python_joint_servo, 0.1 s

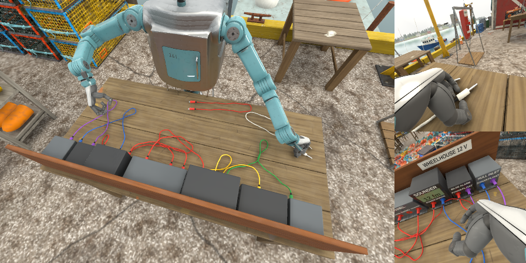R joints 19 70 -15 114 82 -60 81, 453 -286 983, -1 83 -56, 74 -38 -56, 15, tips 17 26 106, 17 68 107, 7 44 74. L joints 19 41 8 65 -8 -89 131, 366 705 817, 27 36 -89, 79 -61 0, 14, tips 17 -27 106, 17 -68 107, 6 -43 74. Torso joints 328. Base. Camera 864 304 1672, -49 -16 -86, -27 96 -3
right.servo_j([0.324, 1.214, -0.270, 1.995, 1.439, -1.043, 1.414])
right.gripper.move(0.015)
right.move_thumb(0.017, 0.026, 0.106)
right.move_index(0.017, 0.068, 0.107)
right.move_middle(0.007, 0.044, 0.074)
left.servo_j([0.330, 0.715, 0.146, 1.140, -0.135, -1.546, 2.280])
left.gripper.move(0.014)
left.move_thumb(0.017, -0.027, 0.106)
left.move_index(0.017, -0.068, 0.107)
left.move_middle(0.006, -0.043, 0.074)
torso.move(0.328)
base.move(0.000, 0.000, 0.000)

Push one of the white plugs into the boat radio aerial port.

right.servo_j([0.326, 1.213, -0.271, 1.994, 1.438, -1.044, 1.415])
right.move_index(0.017, 0.069, 0.108)
left.servo_j([0.330, 0.714, 0.145, 1.138, -0.136, -1.544, 2.282])
left.gripper.move(0.013)
left.move_thumb(0.017, -0.028, 0.106)
left.move_index(0.017, -0.065, 0.107)
